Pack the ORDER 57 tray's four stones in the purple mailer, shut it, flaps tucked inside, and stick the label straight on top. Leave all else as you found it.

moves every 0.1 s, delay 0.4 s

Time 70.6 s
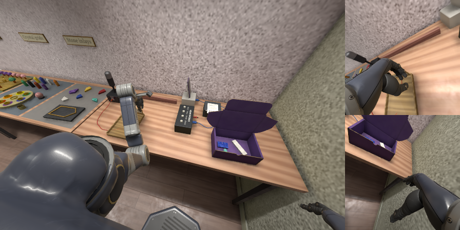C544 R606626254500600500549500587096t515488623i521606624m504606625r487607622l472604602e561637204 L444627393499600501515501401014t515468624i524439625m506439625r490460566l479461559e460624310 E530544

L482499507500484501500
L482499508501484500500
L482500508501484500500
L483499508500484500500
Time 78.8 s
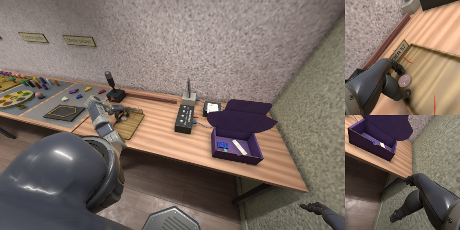C544 R606626254500600500549500587096t515488623i521606624m504606625r487607622l472604602e561637204 L408654397501600501440502420050t515486624i524421626m506420625r490460566l479461559e434612317 E530544

Li500506500m500505500
Lt500495500i500506500m500505500
Lt500495500i500506500m500505500
Lt500494500i500506500m500505500
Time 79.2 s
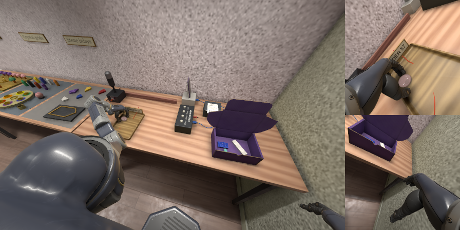C544 R606626254500600500549500587096t515488623i521606624m504606625r487607622l472604602e561637204 L408654397501600501440501420041t515483625i524427626m506426625r490460566l479461559e434612317 E530544

Lt500494500i500506500m500506500
Lt500498500i500501500m500506500
Lt500496499i500503499m500501499
Lt500493499i499504499m500501499r500500499l500500499
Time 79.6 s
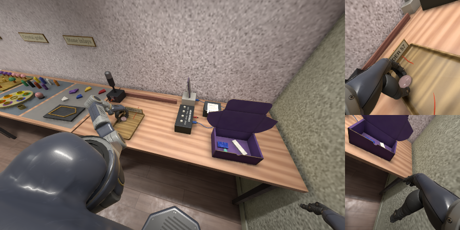C544 R606626254500600500549500587096t515488623i521606624m504606625r487607622l472604602e561637204 L408654397501600501440501420031t515480625i524433626m506433626r490460566l479461559e434612317 E530544

Lr500500497l500500498
Ll500500497
hold
hold
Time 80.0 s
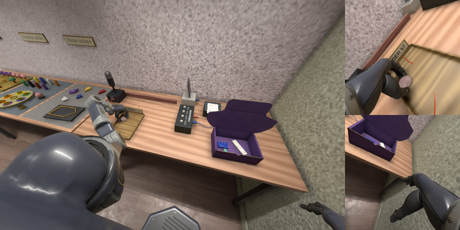C544 R606626254500600500549500587096t515488623i521606624m504606625r487607622l472604602e561637204 L408654397501600501440501420030t515480625i524435626m506435625r490460566l479461559e434612317 E530544

L500493500t501493499r500499499l500499499
L500485500
L500475500
L501468499
L501461498
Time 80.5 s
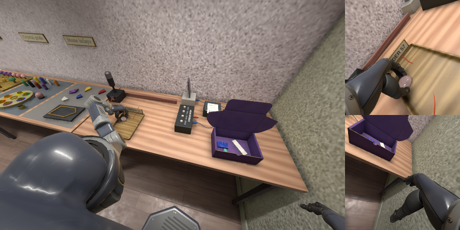C544 R606626254500600500549500587096t515488623i521606624m504606625r487607622l472604602e561637204 L408654397501600501440501420029t515479625i524435626m506435625r490460563l479461557e434612317 E530544

L502458498
L510459494500499500500
L521463490500498500500
L535477483500497500500
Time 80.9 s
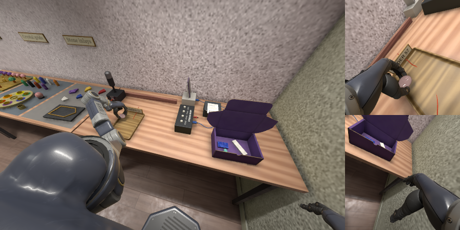C544 R606626254500600500549500587096t515488623i521606624m504606625r487607622l472604602e561637204 L409643397501600501440502420029t515479625i524435626m506435625r490459562l478460556e433610319 E530544

L546491479500496500500
L551499477500496499500
L551500476500496499500
L550500476499496500500
